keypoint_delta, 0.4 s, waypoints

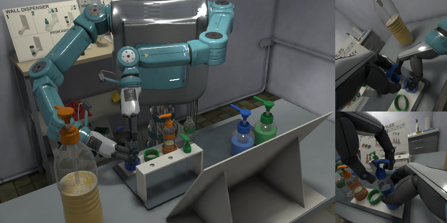R -126 629 902, 70 55 45, 54 -1 -84, 33, tips 15 21 124, 24 69 125, 7 69 125. L -122 567 905, 0 100 -1, -18 1 98, 34, tips 15 -22 124, 23 -72 125, 6 -72 125. Base. Camera 707, -1 48 88, 100 2 0

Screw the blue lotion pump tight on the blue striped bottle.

R500500500508500487492501512t501511498i499495499m500495499 L500503500502501488498501512t500494500i500506500m500508500 B500500500
